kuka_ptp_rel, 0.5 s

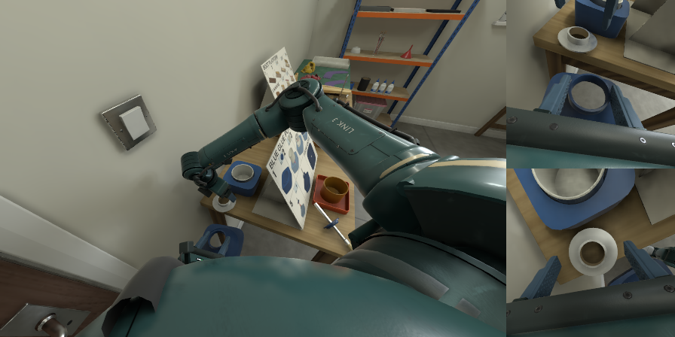R joints 90 13 -120 87 -102 75 -39, 482 -104 919, 16 -30 -94, -89 -46 0, 92. L joints -8 22 -49 117 -11 -35 21, 340 -31 892, 66 -59 -46, -66 -75 1, 57. Torso joints 499. Base. Head -27 46. Camera 101 -37 1428, 62 -32 -72, -45 -89 0

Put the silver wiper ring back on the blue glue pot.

R: PTP_REL {A1 -4.52, A2 -1.78, A3 -1.69, A4 -4.39, A5 -2.66, A6 -2.97, A7 0.16}
R: GRIP(67.8)
L: GRIP(47.3)
